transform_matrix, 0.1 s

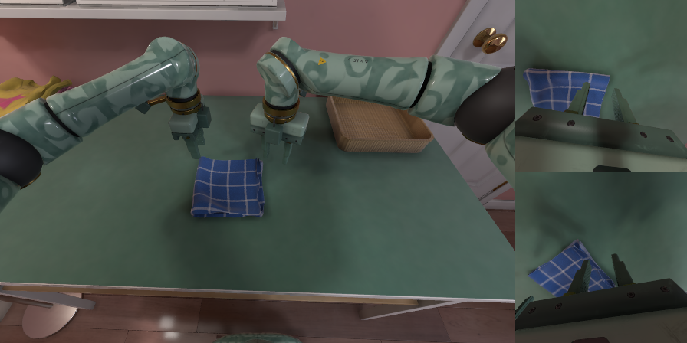R 530 -44 77, -1 0 -100, -37 -93 1, 38. L 567 153 68, -1 1 -100, 100 -7 -1, 41. Base. Head 0 52. Camera 179 0 458, 62 0 -78, 0 -100 0
right matrix: 0.928 -0.373 -0.012 0.530 -0.373 -0.928 -0.002 -0.044 -0.010 0.006 -1.000 0.077; gripper: 0.038
left matrix: 0.071 0.997 -0.010 0.567 0.997 -0.071 0.010 0.153 0.009 -0.011 -1.000 0.068; gripper: 0.041
base: 0.000 0.000 0.000
head: -0.001 0.901

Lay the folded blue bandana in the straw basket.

right matrix: 0.853 -0.521 -0.012 0.536 -0.521 -0.853 0.000 -0.039 -0.011 0.006 -1.000 0.075
left matrix: 0.045 0.999 -0.011 0.567 0.999 -0.045 0.009 0.153 0.009 -0.011 -1.000 0.067
